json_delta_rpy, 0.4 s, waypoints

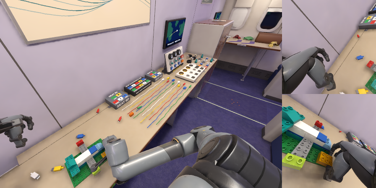R 435 -103 791, 2 1 -100, 99 -13 2, 15, tips 17 25 108, 26 67 109, 6 45 63, -14 43 57. L 595 143 981, 0 -1 -100, -99 17 0, 25, tips 17 -18 108, 27 -75 109, 6 -44 75, -13 -40 67. Base. Head -38 38. Camera 117 -53 1389, 62 -49 -61, -62 -79 0

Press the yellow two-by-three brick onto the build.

{"right": {"position": {"x": -0.8, "y": 0.6, "z": 1.0}, "rotation": {"roll": -0.2, "pitch": 0.3, "yaw": -0.1}, "grip": 0.12, "thumb": {"thumb_x": 0.0, "thumb_y": -1.0, "thumb_z": 0.1}, "index": {"index_x": 0.0, "index_y": 1.0, "index_z": 0.0}, "middle": {"middle_x": 0.0, "middle_y": 0.1, "middle_z": 0.0}, "ring": {"ring_x": 0.1, "ring_y": 0.1, "ring_z": 0.0}}, "left": {"position": {"x": 0.7, "y": -0.2, "z": -0.4}, "thumb": {"thumb_x": 0.1, "thumb_y": -0.1, "thumb_z": 0.0}, "index": {"index_x": 0.2, "index_y": 0.0, "index_z": 0.0}, "middle": {"middle_x": 0.0, "middle_y": -0.1, "middle_z": 0.7}, "ring": {"ring_x": -0.1, "ring_y": 0.0, "ring_z": 0.1}}, "head": {"pan": 0.1, "tilt": 0.0}}
